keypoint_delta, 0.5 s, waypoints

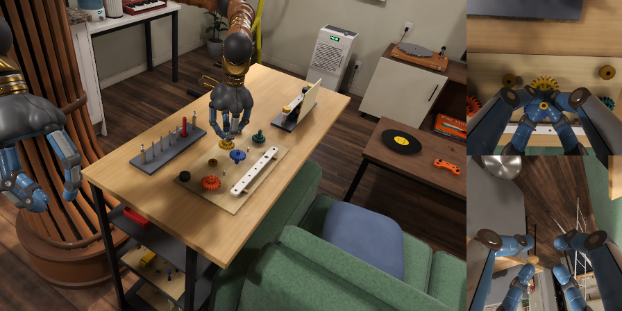R -270 455 397, 38 82 -43, 85 -49 -19, 49, tips 0 -35 179, 34 0 179, 0 34 179, -34 0 179. L 51 608 843, 0 100 0, -25 1 97, 7, tips 0 12 179, 13 0 179, 0 -15 180, -14 0 179. Camera 703, 7 64 77, 99 -11 0

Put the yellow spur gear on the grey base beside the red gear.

R499500501504497498497501500t500500500i501500500m500500500r500500500 L444444529541497456532490468t500491495i488500493m500514493r512500493
